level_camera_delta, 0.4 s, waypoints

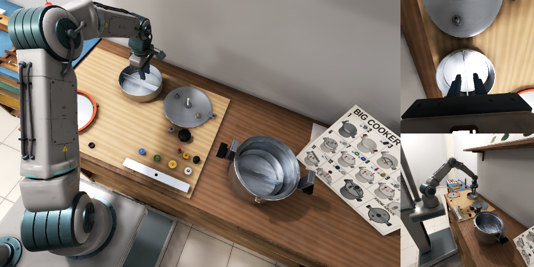R -152 731 646, 0 100 -1, -37 -1 -93, 28. Base. Camera 1626, 10 88 46, 99 -11 0

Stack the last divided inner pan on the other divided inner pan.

R473519523500500500500 B500500500
